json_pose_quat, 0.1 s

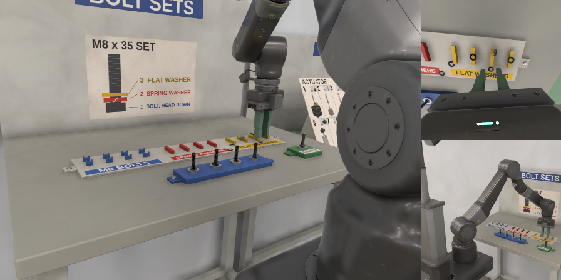R 564 -276 893, 0 0 -100, 18 -98 0, 24. Base. Camera -58 319 1116, 79 -54 -29, -55 -84 6
{"arm": {"position": [0.564, -0.276, 0.893], "rotation": [0.001, -0.996, -0.091, -0.001], "gripper": 0.024}, "base": [0.000, 0.000, 0.000]}

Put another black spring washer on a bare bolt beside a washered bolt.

{"arm": {"position": [0.564, -0.275, 0.886]}}
